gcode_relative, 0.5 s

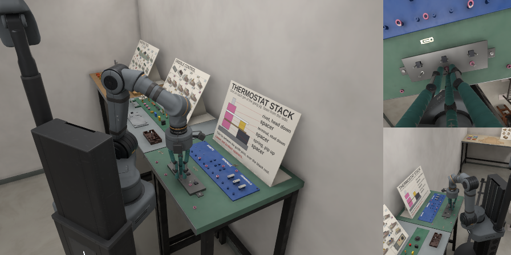R 234 -144 26, 1 -1 -100, -4 -100 1, 19. Base. Camera -506 -617 713, 76 43 -48, 49 -87 -1

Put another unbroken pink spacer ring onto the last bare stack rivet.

G91 G1 X-0.1 Y0.4 Z19.1 A0.1 B0.0 C1.0 S19.1
